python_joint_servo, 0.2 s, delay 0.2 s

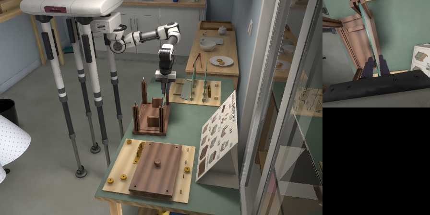R joints -16 103 89 108 77 86 -7, 613 -298 194, 0 -1 -100, 100 10 0, 18. Torso joints 648. Base. Camera 873 -1618 965, -18 82 -55, 98 20 -1
arm.servo_j([-0.286, 1.796, 1.555, 1.884, 1.352, 1.506, -0.120])
arm.gripper.move(0.018)
torso.move(0.648)
base.move(0.000, 0.000, 0.000)

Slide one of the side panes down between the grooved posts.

arm.servo_j([-0.483, 1.807, 1.505, 1.918, 1.327, 1.544, 0.053])
arm.gripper.move(0.033)
